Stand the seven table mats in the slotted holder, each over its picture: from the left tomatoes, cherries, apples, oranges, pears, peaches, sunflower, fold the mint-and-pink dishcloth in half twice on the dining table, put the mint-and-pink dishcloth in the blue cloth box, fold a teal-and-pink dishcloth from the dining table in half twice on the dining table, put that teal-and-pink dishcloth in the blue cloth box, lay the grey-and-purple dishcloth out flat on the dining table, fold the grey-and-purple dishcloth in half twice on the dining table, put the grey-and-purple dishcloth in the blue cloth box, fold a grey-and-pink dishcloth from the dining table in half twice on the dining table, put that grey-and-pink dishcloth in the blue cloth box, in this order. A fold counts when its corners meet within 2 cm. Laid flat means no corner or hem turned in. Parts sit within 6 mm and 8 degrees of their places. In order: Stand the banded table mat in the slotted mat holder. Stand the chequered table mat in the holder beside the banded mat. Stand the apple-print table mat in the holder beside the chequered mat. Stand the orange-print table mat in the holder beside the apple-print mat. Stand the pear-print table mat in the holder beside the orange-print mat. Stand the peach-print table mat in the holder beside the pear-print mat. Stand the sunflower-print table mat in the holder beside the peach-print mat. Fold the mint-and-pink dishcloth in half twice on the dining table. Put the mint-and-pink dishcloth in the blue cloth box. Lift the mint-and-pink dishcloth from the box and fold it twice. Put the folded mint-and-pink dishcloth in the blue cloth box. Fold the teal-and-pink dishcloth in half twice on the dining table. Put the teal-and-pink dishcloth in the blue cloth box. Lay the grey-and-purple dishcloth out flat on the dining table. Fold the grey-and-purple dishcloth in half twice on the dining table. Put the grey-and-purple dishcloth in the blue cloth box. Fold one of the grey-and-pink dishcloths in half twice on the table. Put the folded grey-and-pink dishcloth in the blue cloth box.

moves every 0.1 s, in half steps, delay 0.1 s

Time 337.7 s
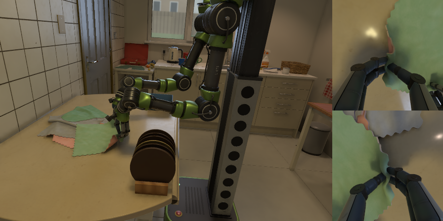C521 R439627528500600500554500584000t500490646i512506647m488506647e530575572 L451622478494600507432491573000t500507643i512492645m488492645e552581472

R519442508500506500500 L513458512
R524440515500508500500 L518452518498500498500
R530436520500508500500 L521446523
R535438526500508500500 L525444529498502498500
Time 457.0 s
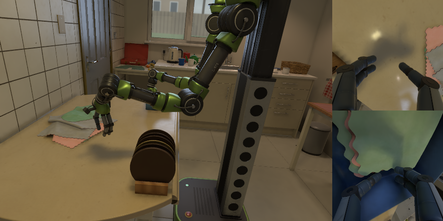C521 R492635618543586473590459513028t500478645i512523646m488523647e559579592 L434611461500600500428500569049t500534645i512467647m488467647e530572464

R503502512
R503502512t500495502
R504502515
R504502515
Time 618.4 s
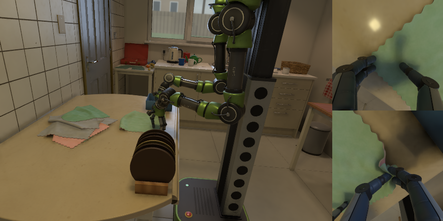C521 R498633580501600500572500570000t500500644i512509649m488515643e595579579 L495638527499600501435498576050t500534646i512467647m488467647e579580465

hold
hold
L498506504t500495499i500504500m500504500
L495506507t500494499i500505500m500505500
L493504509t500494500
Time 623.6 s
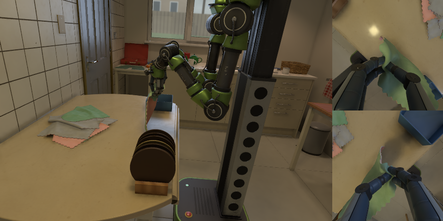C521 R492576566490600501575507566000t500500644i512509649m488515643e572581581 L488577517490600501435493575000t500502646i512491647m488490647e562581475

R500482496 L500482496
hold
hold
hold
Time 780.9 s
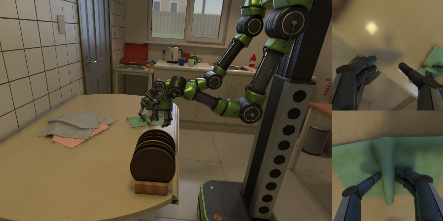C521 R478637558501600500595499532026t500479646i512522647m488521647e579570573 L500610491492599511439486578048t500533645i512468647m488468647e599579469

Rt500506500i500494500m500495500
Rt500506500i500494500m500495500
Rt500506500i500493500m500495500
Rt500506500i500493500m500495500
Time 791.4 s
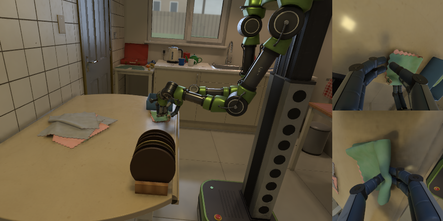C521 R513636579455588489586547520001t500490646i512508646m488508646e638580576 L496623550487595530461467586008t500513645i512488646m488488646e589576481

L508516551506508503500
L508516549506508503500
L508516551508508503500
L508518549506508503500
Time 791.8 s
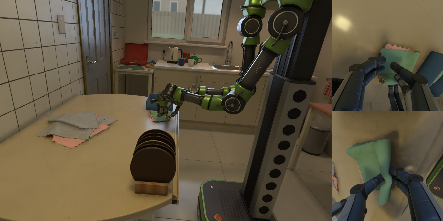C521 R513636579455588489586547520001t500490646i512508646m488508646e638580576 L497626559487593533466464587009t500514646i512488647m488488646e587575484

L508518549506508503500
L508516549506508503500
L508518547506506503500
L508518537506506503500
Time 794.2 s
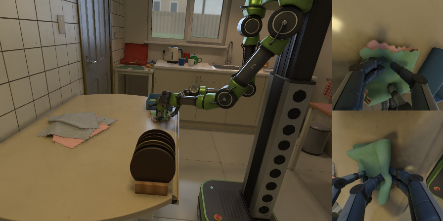C521 R513636579455588489586547520001t500490646i512508646m488508646e638580576 L494636568488591539472459587009t500514646i512488646m488488646e579571489

L495500495m500496502
hold
hold
hold
hold
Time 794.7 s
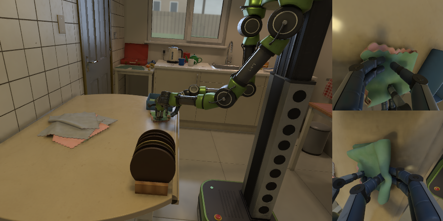C521 R513636579455588489586547520001t500490646i512508646m488508646e638580576 L494636568488591539472459587010t500514646i512487647m488487647e579571490

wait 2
Lm500497501
hold
Li500496501
Rt500526485i500480490m500481490
R502496500500500498500t500513492i500492495m500493495 L502500498
R504492500t500492499i500511500m500511500 L504500498
R506492501500500496500t500480500i500522501m500521501 L506500501
R508494499500500496500t500478501i500523501m500523501
R508496499i500516500m500515500 L506500501
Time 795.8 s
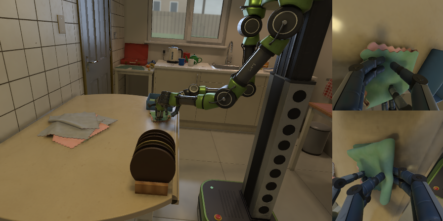C521 R513635579456589489587545520026t500478645i512521647m488521647e638580576 L494636568487591539472459587010t500514646i512487647m488487647e579571489

R506496499500500496500t500494500i500506500m500506500 L508502501i500497500
R506496501502500496500t500499500i500501500m500501500
R506494501502500496500t500501500 Lm500498500
R508494501500500496500 L504500500
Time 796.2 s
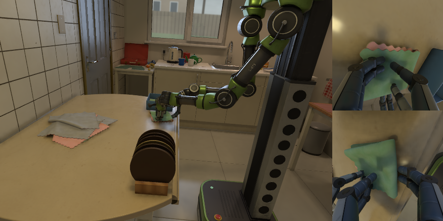C521 R514635579458590490588543520046t500468646i512531647m488531647e638580576 L494636568487591539472459587010t500514646i512486646m488487647e579571489

R508494501500500496500 Li500498501
R512496501500500496500 L504496500
R514498502 L504490498m500498501
L504482497
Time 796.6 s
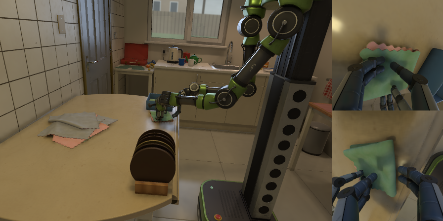C521 R516634579460591490589541520045t500469646i512530647m488530647e639580576 L494635568487591539472459587010t500514646i512486646m488486646e579571489

L503474492i500499501
L498470482498498498500i500500501m500501500
L494470467496496498500i500502500
L492474451492494497500
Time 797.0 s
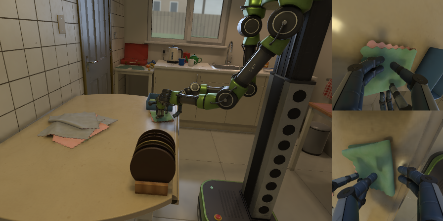C521 R517634580460591490589541520045t500469646i512530647m488530647e640580576 L494631567488592538471460587011t500514646i512485647m488485647e581572488

L489480440490492497500
L490482434488490497500
L488484430489490495500m500501500
L488484430489490495500
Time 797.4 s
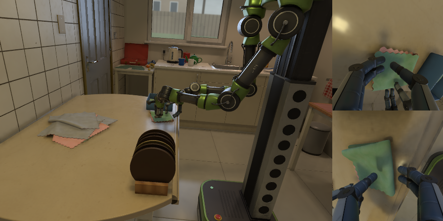C521 R517634580460591490589541520045t500469646i512530647m488530647e640580576 L492628555488594531465466588010t500514646i512487647m488486647e583574484

L486484430489490495500
L488486434488490497500
L489486438488492497500
L494490453490494497500
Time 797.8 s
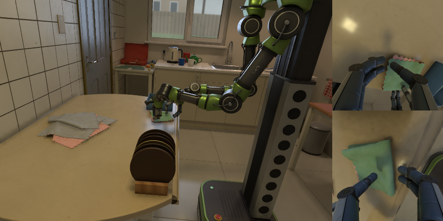C521 R517634580460591490589541520045t500469646i512530647m488530647e639580576 L490626545489596525460472587010t500514646i512487647m488487647e583574482

L496492467494496497500
L500496484
hold
hold
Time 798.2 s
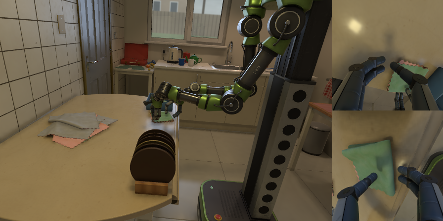C521 R517634580460591490589541520045t500469646i512530647m488530647e639580576 L489625539490597522458476587010t500514646i512487647m488487647e583574481

L500498498
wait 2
R502496498
R502490496
R503482492
R501474488
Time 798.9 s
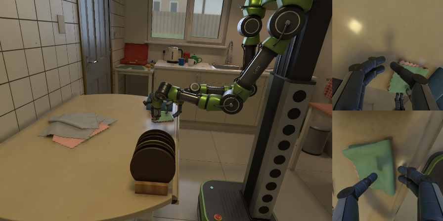C521 R517633579460591490589541520045t500469646i512530647m488530647e640580576 L489625539490597522458476587010t500514646i512487647m488487647e583574481

R500472480500500498500
R497474471
R494482463500498498500
R489488458502496498500
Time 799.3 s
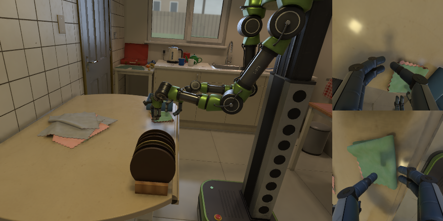C521 R516629576461592490589540520045t500469646i512530647m488530647e640580577 L489625539490597522458476587010t500514646i512487647m488487647e583574481

R487494454502496496500
R489496454500496496500
R491500459
R494504467500498498500
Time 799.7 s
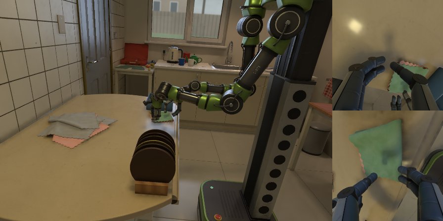C521 R514628568463593490590538523045t500469646i512530647m488530647e637580579 L489625539490597522458476587010t500514646i512487647m488487647e583574481

R497510477
R499514488
R500516496500498500500
R500514498
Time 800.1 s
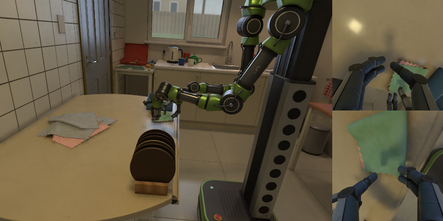C521 R513630565464593491590537524045t500469646i512530647m488530647e636580579 L489625539490597522458476587010t500514646i512487647m488487647e583574481

R500512500
R502510500
R502510500
R502508500
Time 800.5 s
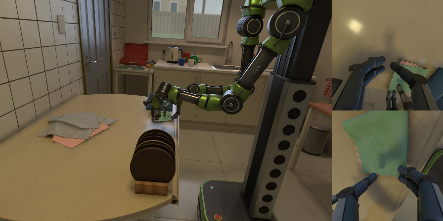C521 R513632565464593490590537524045t500469646i512530647m488530647e635580579 L489625539490597522458476587010t500514646i512487647m488487647e583574481

R502506498
R502504498
hold
hold
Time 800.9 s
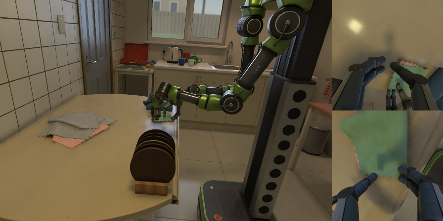C521 R513634565464593490590537524045t500469646i512530647m488530647e635580579 L489625539490597522458476587010t500514646i512487647m488487647e583574481

hold
R502496500 L499496494500498500500
R502490500 L496494485
R502482500 L490490469500496500500
R502476502500500498500 L485486456500494500500
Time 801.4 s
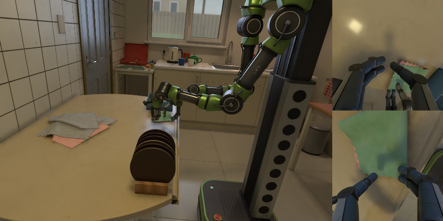C521 R513633565464593490590537524045t500469646i512530647m488530647e635580579 L488624538489597522457476587010t500514646i512487647m488487647e583574480

R501478510501502492500 L480482447500494500500
R501484522504502484500 L479480443500494500500
R500494532505502478500 L477480443500494500500
R499502540507502475500 L477480441500492500500
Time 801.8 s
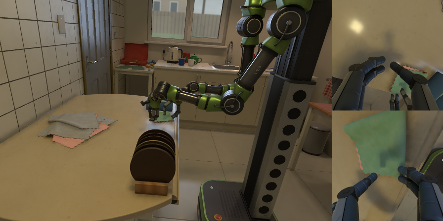C521 R514630567469595491592532524045t500469646i512530647m488530647e633581579 L485621529489597522454476585010t500514646i512487647m488487647e582574478

R499506542507504473500 L477480443500492500500
R501508540507504473500 L479480441
R501510538507504473500 L479478441500494502500
R502514532507502475500 L479478441500494500500
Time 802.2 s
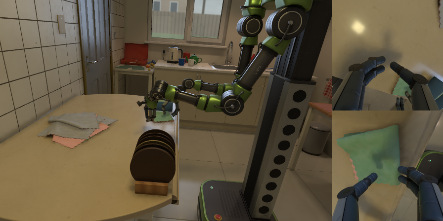C521 R514631574484599495596516523045t500469646i512530647m488530647e625581578 L480618519488597521451476583010t500514646i512487647m488487647e580574475

R501516524506502481500 L477480443498492500500
R503518512504500486500 L477480441498492500500
R502518504503500492500 L477480443498492500500
R502516500 L477478441500492500500
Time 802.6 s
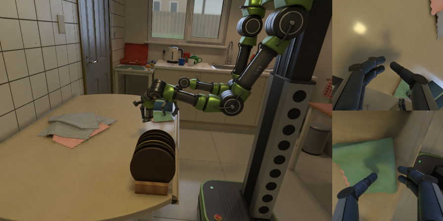C521 R514634578496600498597505522045t500469646i512530647m488530647e620581579 L476615509487597520447476581010t500514646i512487647m488487647e578573472

R502514500 L479480443500494500500
R502510500 L480482445500494500500
R502508500500500500500 L485486458
L489488471
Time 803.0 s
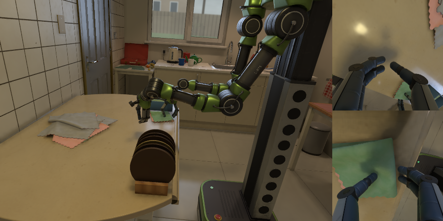C521 R514637578497600499597504522045t500469646i512530647m488530647e620581579 L472612499486597520444476579010t500514646i512487647m488487647e575572470

R502504498 L496494483500498500500
L499496494
hold
R502502500
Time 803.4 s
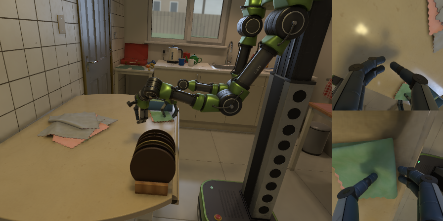C521 R514637578496600499597504522044t500469645i512530647m488530647e620581579 L471611496486597520443476578010t500514646i512487647m488487647e575572469

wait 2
R506502501
R510502499
R518502500500502500500
R524502501500502502500
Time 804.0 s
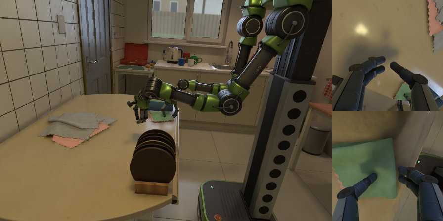C521 R515637578496600499597504522046t500468646i512530647m488530647e621581579 L471611496486597520443476578010t500514646i512487647m488487647e575572469

R530504502
R532504504500502504500
R532504504497502508500
R532506504497502510500t500502499
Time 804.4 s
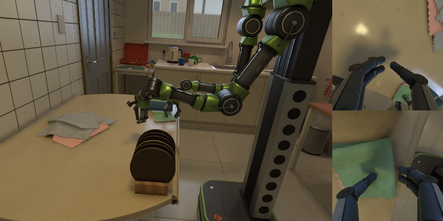C521 R519637579493600498598507521046t500467646i512530647m488530647e627581578 L471611496486597520443476578010t500514646i512487647m488487647e575572469

R534506504497502512500t500503499
R534506502496502514500
R534508502496502520500
R534510502495502526500
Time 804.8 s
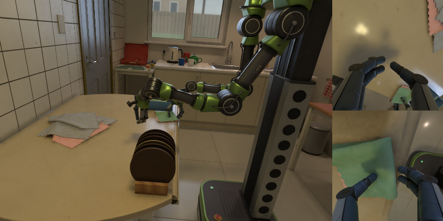C521 R525638579483598496596518520045t500468645i512530647m488530647e636580577 L471611496486597520443476578010t500514646i512487647m488487647e575572469

R534510504494502532500t500502500
R532510504494502534500
R530510504494502534500
R526512501494502534500t500502501
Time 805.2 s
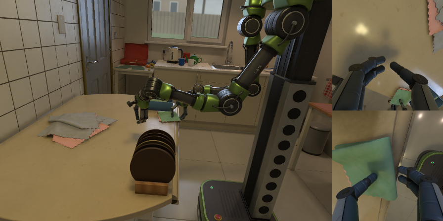C521 R528640579466594493592534518044t500469645i512530647m488530647e648578575 L471611496486597520443476578010t500514646i512487647m488487647e575572469

R524512503494502534500
R522512503494502534500
R522512505494504532500
R520512504494504530500
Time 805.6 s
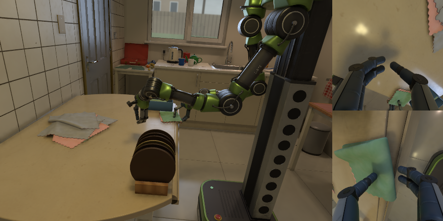C521 R531641579449585490584552516045t500468646i512530647m488530647e655575572 L471611496486597520443476578010t500514646i512487647m488487647e575572469

R518510504495504524500t500503499
R512506503498502518500
hold
hold
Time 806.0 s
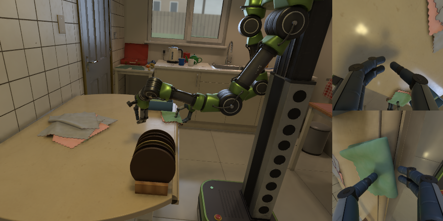C521 R533642580439578489577562514044t500470646i512530647m488530647e658574571 L471611496486597520443476578010t500514646i512487647m488487647e575572469

R502502500500500502500
hold
hold
Rt500501500
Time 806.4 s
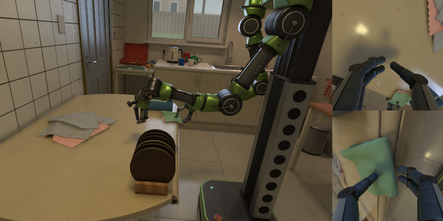C521 R533642580438578489577563514044t500470645i512530647m488530647e658574570 L471611496486597520443476578010t500514646i512487647m488487647e575572469

R502500500
R502500498499504506500
R502502496499508512500
R502504496498510516500
R502504498498512516500
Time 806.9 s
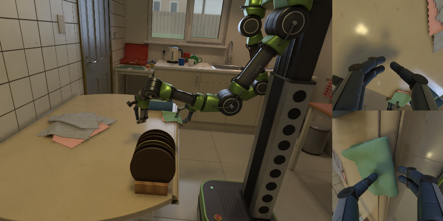C521 R533642579435575490574566511044t500470646i512530647m488530647e659574571 L471611496486597520443476578010t500514646i512487647m488487647e575572469

R502504498
R502502500t500500499
R502500500500502502500
hold
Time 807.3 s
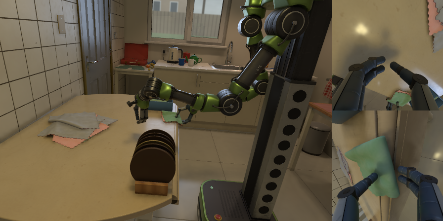C521 R533643579430571493571570508044t500469645i512530647m488530647e659574573 L471611496486597520443476578010t500514646i512487647m488487647e575572469

hold
Rt500500501
Rt500503501i500495500m500496500
R496494500500500498500t500504501m500495500
R490488499501500494500t500505500i500495500m500495500
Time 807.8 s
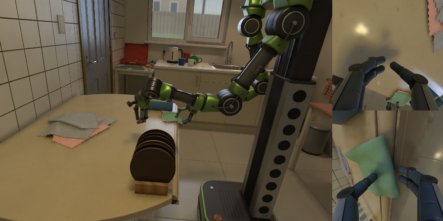C521 R533643579430571493571570507042t500470646i512528647m488529647e659574573 L471611496486597520443476578010t500514646i512487647m488487647e575572469

R488484497501498488500t500506500i500495500m500495500
R490484497502498480500t500505500i500495500m500495500
R492484497503498478500t500505500i500495500m500495500
R492486499503500478500t500505500i500495500m500495500
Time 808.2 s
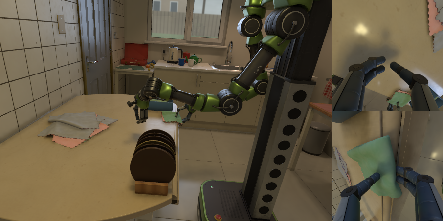C521 R532641579436577492576564509029t500476646i512522647m488523647e659574574 L471611497486597520443476578010t500514646i512487647m488487647e575572469

R492486501502502482500t500505500i500495500m500495500
R492486501502502484500t500505500i500495500m500495500
R494486503501502488500t500505500i500495500m500495500
Rt500505500i500494500m500495500
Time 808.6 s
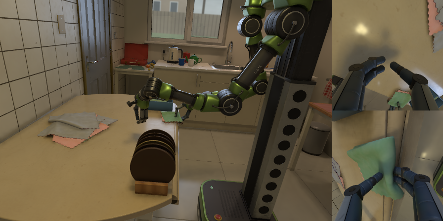C521 R530638579445583494583555509017t500483646i512516647m488517647e657575575 L471611497486597520443476578010t500514646i512487647m488487647e575572469

R500494502t500505500i500494500m500495500
Rt500505500i500494500m500495500
R502496498t500505500i500494500m500495500
Rt500506500i500494500m500494500
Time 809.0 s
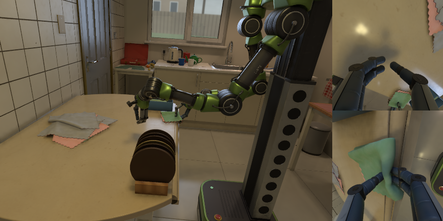C521 R530638579446584494584554509007t500487646i512511647m488512647e657575575 L471611496486597520443476578010t500514646i512487647m488487647e575572469

Rt500506499i500493499m500494499
R502500500t500505499i500492499m500493499
Rt500502499i500491499m500493499
Ri500496498m500493499
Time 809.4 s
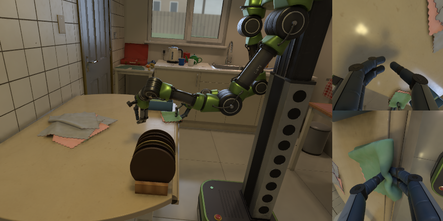C521 R530638579446584494584554509004t500487647i512508649m488508648e657575575 L471611497486597520443476578010t500514646i512487647m488487647e575572469

Rm500492499
Rt500509497i500492497m500494498
Rt500517492i500484494m500488494
Rt500525487i500478490m500482490
Rt500527485i500477488m500480489
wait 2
R500494500
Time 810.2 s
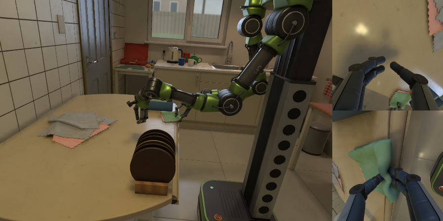C521 R530638579446584494584554509001t500488646i512506648m488506647e657575575 L471611496486597520443476578010t500514646i512487647m488487647e575572469

R500490500
R498480500500500498500
R496470500500500496500
R494460499500500496500
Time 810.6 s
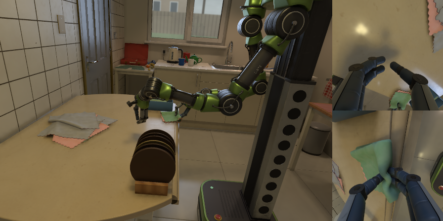C521 R529635579447585494584553509001t500488646i512506648m488506647e657575575 L471611497486597520443476578010t500514646i512487647m488487647e575572469

R492454499501500494500
R490448501501500494500
R486442502501500492500
R483434504501502492500
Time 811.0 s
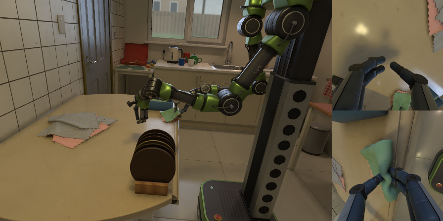C521 R527627579450587494586550509001t500488646i512506648m488506647e656575575 L471611497486597520443476578010t500514646i512487647m488487647e575572469

R479426506501502490500
R477424509501502490500
R472422513501502488500
R470426518501504488500
